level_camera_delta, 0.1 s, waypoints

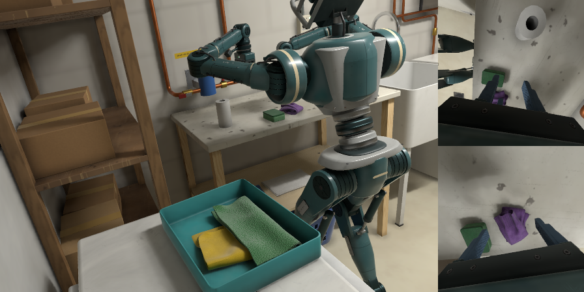R 266 425 1590, -1 100 -1, 88 1 48, 98. L 80 319 1515, 0 100 1, -38 -1 92, 49. Base. Camera 1390, -5 38 92, 99 14 0

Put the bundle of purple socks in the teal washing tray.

R503511496500506500505 L501501500 B500500500
